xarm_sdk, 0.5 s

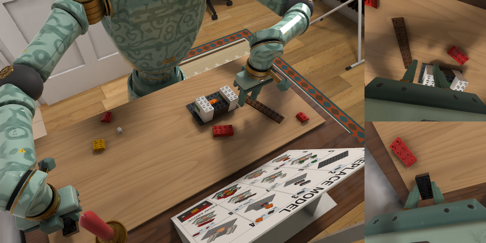R 611 -505 855, 1 0 -100, 10 100 0, 30. L 530 92 870, 0 1 -100, 0 -100 -1, 39. Base. Camera 865 -336 1470, -50 28 -82, 49 87 0
right.set_servo_cartesian([611.1, -505.2, 855.0, 179.9, 0.4, 174.5])
right.set_gripper_position(235)
left.set_servo_cartesian([529.5, 91.7, 870.0, -179.7, 0.1, 0.0])
left.set_gripper_position(304)
base.move(0.0, 0.0, 0.0)

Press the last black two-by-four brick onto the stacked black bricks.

right.set_servo_cartesian([609.8, -505.5, 857.1, 179.9, 0.7, 174.4])
right.set_gripper_position(0)
left.set_servo_cartesian([528.0, 92.1, 872.1, -179.7, -0.1, -0.1])
base.move(-2.3, 110.2, -0.1)
